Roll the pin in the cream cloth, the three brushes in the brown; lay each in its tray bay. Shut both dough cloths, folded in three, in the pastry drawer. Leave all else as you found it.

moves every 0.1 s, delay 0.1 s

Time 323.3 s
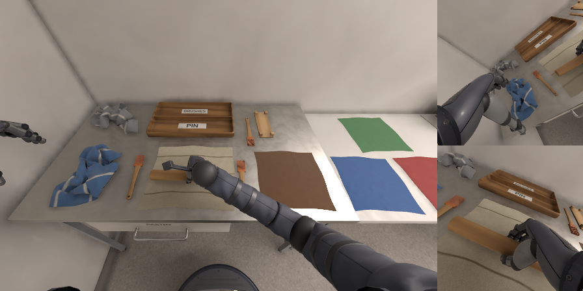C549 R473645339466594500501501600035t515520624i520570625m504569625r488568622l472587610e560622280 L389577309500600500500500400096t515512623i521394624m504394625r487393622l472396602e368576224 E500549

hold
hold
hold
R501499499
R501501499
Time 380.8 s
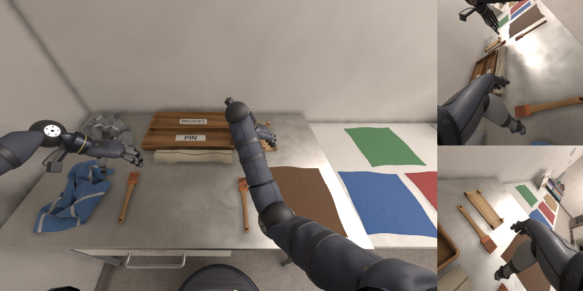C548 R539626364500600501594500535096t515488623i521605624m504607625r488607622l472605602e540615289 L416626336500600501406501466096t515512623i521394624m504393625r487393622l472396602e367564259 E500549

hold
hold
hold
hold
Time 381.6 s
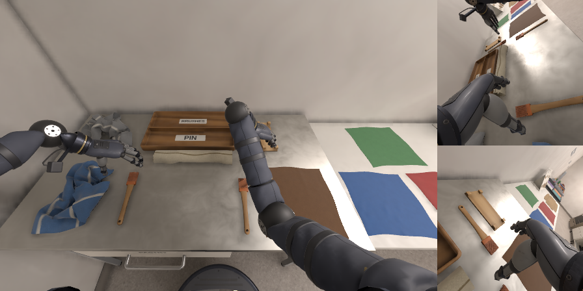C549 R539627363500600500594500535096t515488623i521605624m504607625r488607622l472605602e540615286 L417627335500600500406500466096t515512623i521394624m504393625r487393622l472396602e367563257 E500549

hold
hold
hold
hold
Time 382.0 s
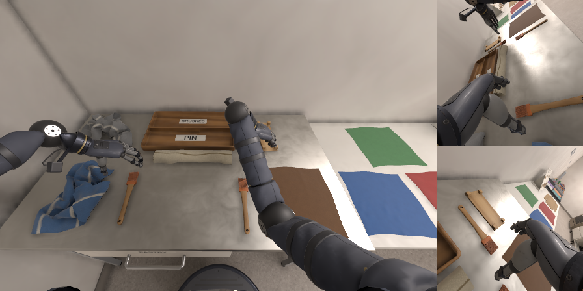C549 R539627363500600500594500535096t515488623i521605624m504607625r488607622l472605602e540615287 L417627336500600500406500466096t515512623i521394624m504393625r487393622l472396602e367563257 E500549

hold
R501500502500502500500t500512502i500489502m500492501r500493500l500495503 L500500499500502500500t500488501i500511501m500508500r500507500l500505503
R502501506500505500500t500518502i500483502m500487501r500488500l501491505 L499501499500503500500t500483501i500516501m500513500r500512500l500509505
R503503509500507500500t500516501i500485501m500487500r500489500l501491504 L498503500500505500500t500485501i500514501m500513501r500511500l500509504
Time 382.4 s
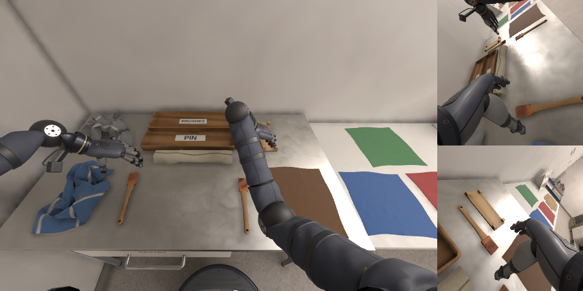C549 R539627364500600500594500534096t515490623i521603625m504605625r488606622l472604603e540614287 L416627335500600500406500467096t515509623i521397625m504395625r487395622l472397603e367564258 E500549

R503505511500509500500t500511500i500490500m500489500r500489500l501491504e501491511 L498505500500507500500t500487500i500512500m500513500r500511500l500509504
R503506511500509500500t500511500i500490500m500488500r500489500l500493503e503490512 L498507499500507500500t500488500i500512500m500512500r500511500l500508503
R503508509500509500500t500506500i500490500m500488500r500489500l500489502e502490510 L498508499500507500500t500494500i500510500m500512500r500511500l500510502
R503509508500510500500t500505500i500497500m500490500r500489500l500493501e501490510 L498509499500507500500t500495500i500505500m500505500r500511500l500506501
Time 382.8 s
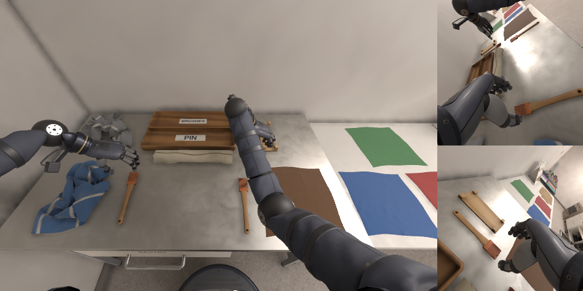C549 R540629368500600500598500522063t515509625i521585626m504589626r488590622l473592608e540610291 L416629335501600500403501475061t515490624i521416626m504413625r487410622l472409609e368565259 E500549

R503510508500510500500t500503500i500497500r500495500l500496500e502491510 L498510500500507500500i500502500m500505500r500505500l500504500
R502511507500510500500r500496500l500497500e503491510 L499511500499507501500t500497500i500502500m500501500r500504500l500504499
R501511506501509500500i500496500e504491509 L500511500499506501500t500489499i500507499m500503500
R501512505501507500500t500509499i500494499m500497499l500497500e505493507 L500512500500505500500t500498500i500502500m500501500
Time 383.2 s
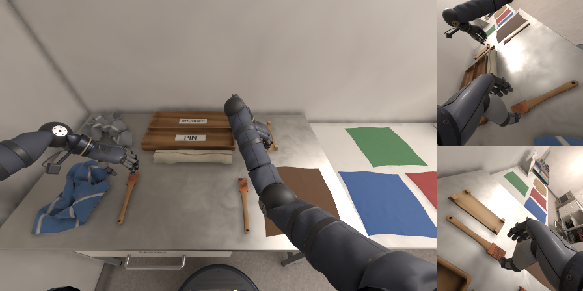C549 R541633372500600499600500507050t515514625i521579626m504579626r488581622l473584609e541606296 L415633335500600500401500486050t515485624i521422626m504420625r487420622l472417610e369567262 E500549

R501514504500505501500t500501500i500500499m500499500e506495506 L500514499501504500500t500502500i500498500m500502500
R500516503i500502500e507497505 L500517499m500501500
R500517503m500501500e507499503 L500518500
R501516502e505500501 L500515500
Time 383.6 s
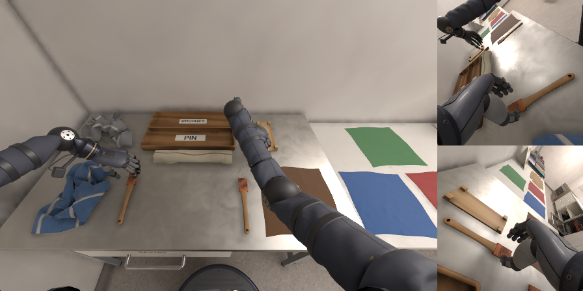C549 R541640374500600500600500499045t515517625i521577625m504578625r488579622l473581609e543604299 L415640335500600500400500492047t515484624i521423625m504422625r487421622l472420609e370570264 E500549

R500511501e504500501 L500511500
R500506500 L500506500
hold
hold
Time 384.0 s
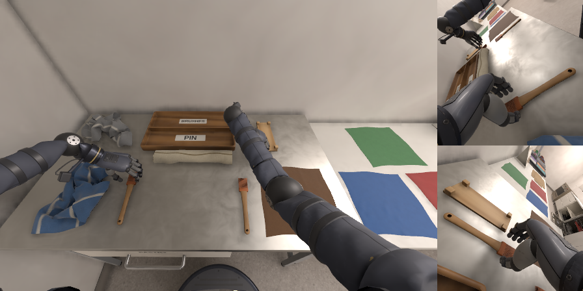C549 R542645374500600500600500499047t515516625i521578626m504578625r488579622l473581609e545604299 L415645335500600500400500492048t515485624i521422625m504422625r487421622l472420609e371572265 E500549

hold
hold
hold
L500499500
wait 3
R500502500 L501501500
R500504500e503499501 L501504501
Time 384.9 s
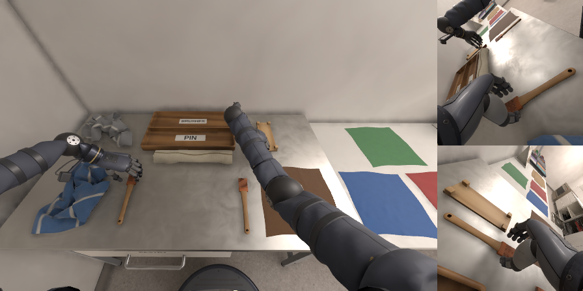C549 R542645374500600500600500499047t515516625i521578626m504578625r488579622l473581609e545604299 L415645335500600500400500492048t515485624i521422625m504422625r487421622l472420609e371572265 E500549

R500506500e504499501 L500507501499500500500
R500507500500500499500e504499501 L500508501
R500508500e503500501 L501508501
R500507500e503500501 L501508501
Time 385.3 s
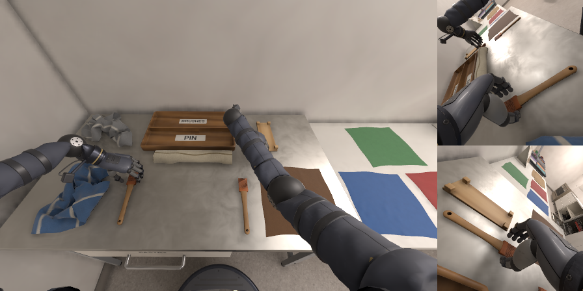C549 R541648374501600500600499499047t515516625i521578626m504578625r488579622l473581609e546603300 L415648336500600499400500492048t515485624i521422625m504422625r487421622l472420609e372573266 E500549

R500506500e503499501 L501506501
R500504500e503499501 L501504501
Re502499500 L500502500
R500501499
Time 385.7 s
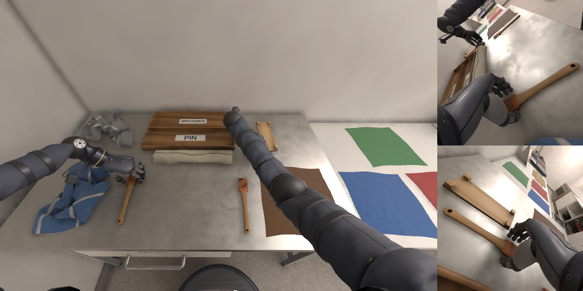C549 R542650374500600500600500499047t515516625i521578626m504578625r488579622l473581609e547603300 L415650336500600499400500492048t515485624i521422625m504422625r487421622l472420609e373574267 E500549

hold
hold
Rt500505500i500495500m500496500r500496500l500497500 L500500500t500496500i500504500m500504500r500505500l500506500
Rt500506500m500495500r500495500l500496500 Lt500495500i500505500m500505500r500506500l500507500
Ri500494500r500495500l500496500 Lt500495500i500505500m500505500r500506500l500507500
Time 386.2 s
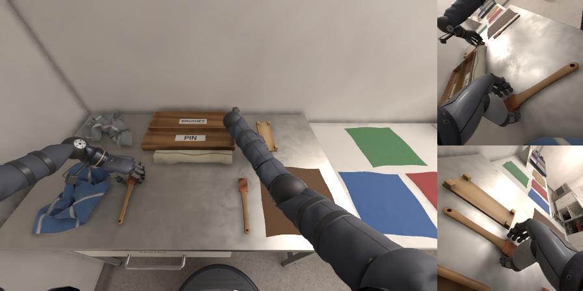C549 R541651374500600500600500499046t515516625i521577626m504577625r488578622l473580609e548603300 L415651336500600499400500492047t515484624i521423625m504423625r487422622l472421609e373574267 E500549

Rt500505500i500494500m500495500r500494500l500496500 Lt500496500i500505500m500505500r500506500l500506500
Rt500505500i500494500m500496500r500494500l500496500 Lt500496500i500505500m500505500r500506500l500506500
Rt500505500i500494500m500496500r500494500l500496500 Lt500496500i500505500m500505500r500506500l500505500
Rt500500499i500499499m500495500r500494500l500496500 Lt500501500i500505500m500505500r500501499l500505500
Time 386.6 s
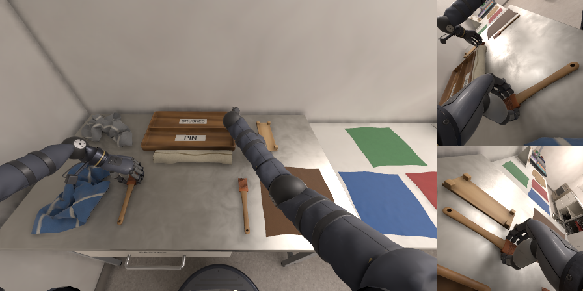C549 R541651374500600500600500499034t515522625i521570626m504571625r488571622l473574609e548603300 L415651336500600499400500492035t515479624i521429625m504429625r487430622l472430609e373575267 E500549

Rt500506499i500496499m500499500r500498499l500493500 Lt500497500i500501500m500501500r500502499l501502500
Rt501514497i500493498m500499499r500498499 Lt500489498i500503499m500501499r500502499
Rt501521495i499491498m500499499r500498499 Lt501482496i500506498m500502499
Ri499490498m500497499r500498500 Lt501481496i500508498
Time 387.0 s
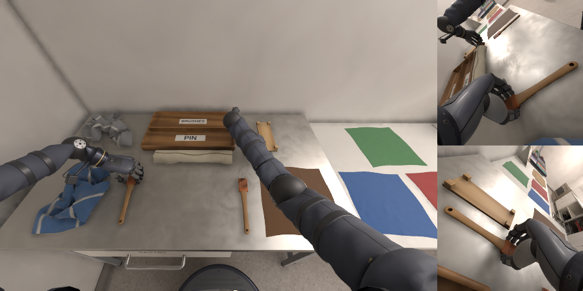C549 R541651374500600500600500499032t516522625i521569625m504569625r487568622l472568609e548603300 L415651336500600499400500492033t516479625i521431625m504431625r487432621l473434609e373575267 E500549

Rm500496499 Li499510498m500505499r501502499l500501500
Rr500497499 Lt500483496m500506498r501503499
R501500500t500518496i500488497
Lr500502500
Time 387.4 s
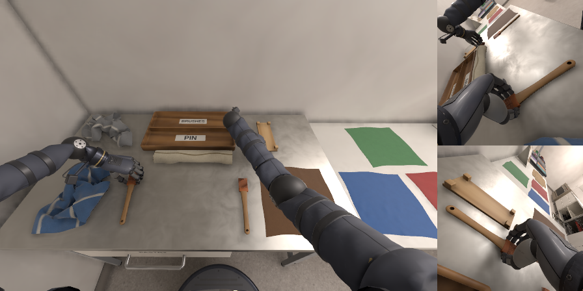C549 R541651374500600500600500499031t516524624i521570626m504570625r487569622l472566609e548603300 L415651336500600499400500492031t516477624i521431626m504431625r488432621l473434609e373575267 E500549

hold
hold
R500497500 L500497500
R500494500e505499502 L500494500
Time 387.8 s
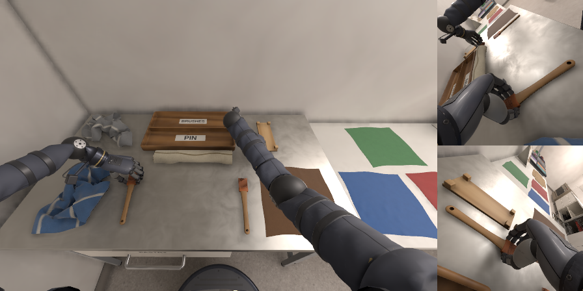C549 R542651374500600500600500499031t516523625i521569626m504569625r487568622l472566609e548603300 L415650336500600499400500492031t516477624i520431626m504431625r487432622l473435609e373574267 E500549

R500491499e507498503 L500491500
R500489499e507498502 L501489500
R501488499e506498502 L501488499
R501487499e505498502 L500488499
